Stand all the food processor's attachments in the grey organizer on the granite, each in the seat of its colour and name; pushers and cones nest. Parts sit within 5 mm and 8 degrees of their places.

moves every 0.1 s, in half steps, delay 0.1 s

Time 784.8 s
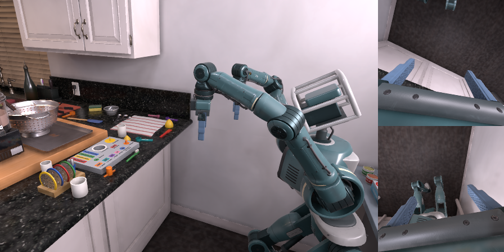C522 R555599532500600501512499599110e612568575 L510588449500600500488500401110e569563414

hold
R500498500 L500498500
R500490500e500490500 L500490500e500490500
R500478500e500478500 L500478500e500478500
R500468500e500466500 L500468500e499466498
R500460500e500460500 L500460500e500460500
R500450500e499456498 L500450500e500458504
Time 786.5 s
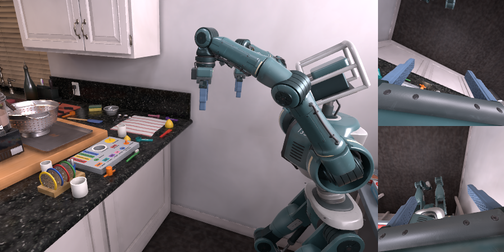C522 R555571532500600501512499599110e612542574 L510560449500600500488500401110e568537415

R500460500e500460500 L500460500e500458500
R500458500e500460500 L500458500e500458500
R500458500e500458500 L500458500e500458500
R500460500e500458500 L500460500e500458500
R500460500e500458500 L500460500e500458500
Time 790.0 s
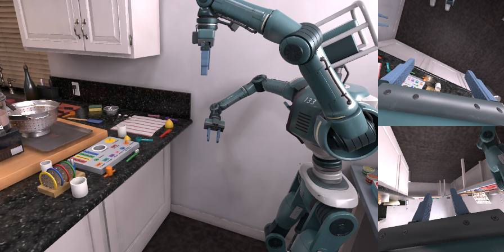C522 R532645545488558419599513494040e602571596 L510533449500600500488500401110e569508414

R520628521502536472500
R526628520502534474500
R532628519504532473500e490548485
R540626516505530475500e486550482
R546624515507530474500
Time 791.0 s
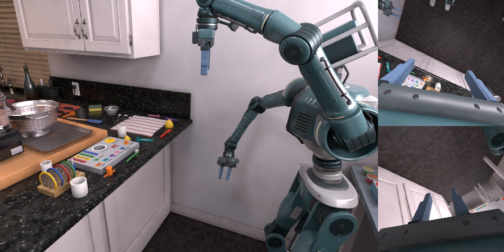C522 R555711553476573436576473441040e600601588 L510533449500600500488500401110e569508414

R585604504511524477500
R591598503511524477500e520554469
R595594501511522477500
R598588499511522478500
R606584497511520478500
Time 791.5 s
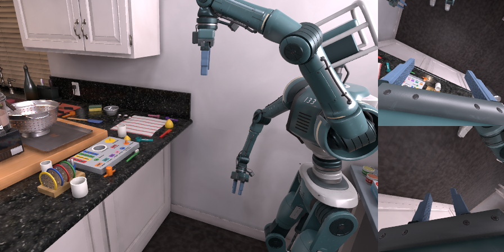C522 R578737553480583447555465424040e605617580 L510533449500600500488500401110e569508414

R610578495511520478500
R612572494513520478500
R617566492513518478500
R621558490513518478500
R625552490513516478500
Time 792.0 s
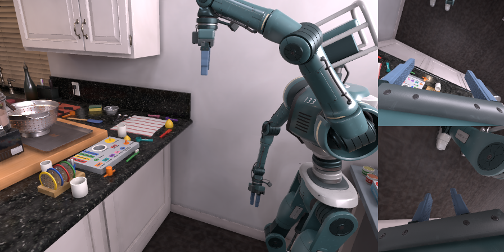C522 R611757551490591461531465412040e620632568 L510533449500600500488500401110e569508414

R625544490513516478500
R620536488512514480500
R611528488511512481500
R597520488510510484500
R577514492509508486500
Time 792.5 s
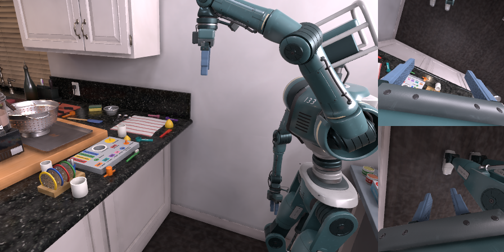C522 R639766548502595470515470406040e631638559 L510533449500600500488500401110e569508414

R546508494
hold
hold
R498500501
hold
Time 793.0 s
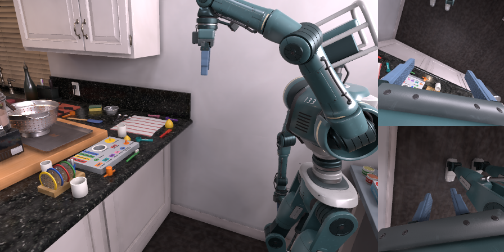C522 R647767547505596473512472405040e635640555 L510533449500600500488500401110e569508414

hold
L498504501500498500500
L495514503497494499500
L490530503496488497500
L485548506494482496500e479518498
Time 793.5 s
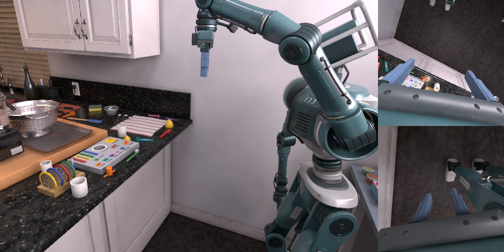C522 R647767548505596473512472405040e635640555 L509535450500600499491499400110e568508414

L481562507491476496500e470526498
L478576509491470496500e466532499
Re492500502 L480590513489466497500e465536498
L480602515487462497500e461542498
L484610517487460500500e459546499
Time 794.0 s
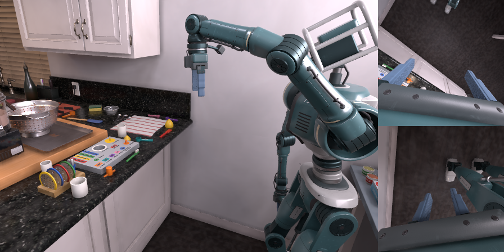C522 R647767548505596473512472405040e635640555 L504554452505599491516490402110e561515413

L488616520487458502500e460552496
L494620523488456504500e460558496
L500622527490456507500e459562494
L507622530493456508500e462564492
L513618534497458511500e465568493
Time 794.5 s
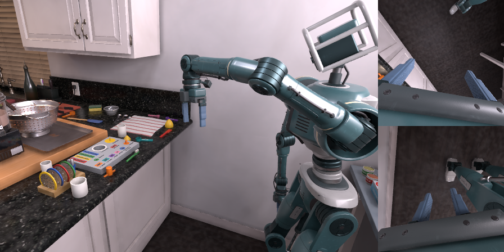C522 R647767548505596473512472405040e634640555 L502586458507598483553481417110e550530413

L518614536499458512500e470570493
L524606537502458513500e473570491
L527596540505460511500e477566494
L530584541509462509500e481564494
L532574540511464508500e486562494
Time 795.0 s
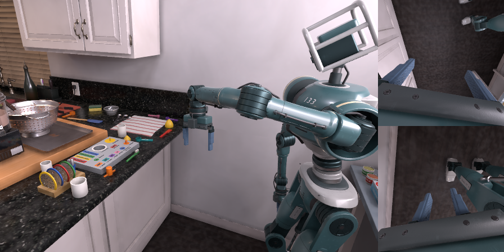C522 R647767548505596473512472405040e634640555 L508614468504599486581489443110e542548411

L531564538511466508500e489560492
L529552535512468505500e492552493
L527542531513472503500e495542494
L522532525511478503500e497534495
L517524520508484503500e498526496
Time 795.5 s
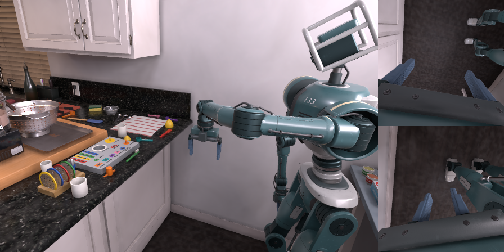C522 R647767547505596473512472405040e634640554 L515628477501600496595498468110e539562410

L512516514505488502500e499518498
L506508508e499510498
L501502502502498499500
L500500500
hold
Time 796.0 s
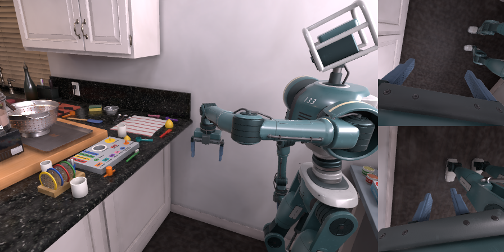C522 R647767548505596473512472405040e634640554 L517631480500600500597500475110e539566409

hold
B501500500
B505499498
L500500500 B513497496
B521495493
B530493491
